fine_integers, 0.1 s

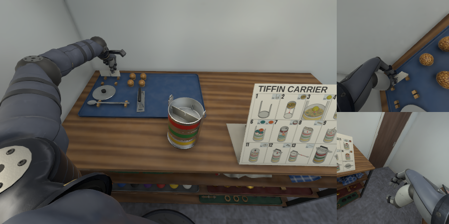R 208 -550 323, 35 -1 -94, 80 -52 30, 26, tips 15 26 124, 24 67 125, 6 67 125, -10 40 66, -21 39 59. L 603 693 64, -8 15 -98, -88 -48 0, 0, tips 15 -41 124, 24 -52 126, 6 -52 125, -10 -41 57, -21 -41 52. Head 30 49. Camera 118 39 543, 57 33 -75, 50 -87 0
20828,-54965,32314,25520,14245,4488,2614,1506,2577,12396,2404,6675,12538,600,6708,12502,-1009,4023,6612,-2120,3887,5918,60304,69271,6381,-26162,15518,2299,0,1512,-4132,12381,2402,-5162,12567,640,-5202,12505,-974,-4101,5727,-2141,-4058,5184,5199,8487

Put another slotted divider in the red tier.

20793,-54993,32308,25513,14261,4496,2612,1504,2538,12378,2438,6622,12533,615,6681,12577,-1012,4027,6596,-2120,3921,5896,60240,69002,6466,-26090,15629,2293,0,2123,-7859,10209,1803,-3130,11548,451,-3340,11388,-980,-4132,5660,-2110,-4077,5160,5195,8486
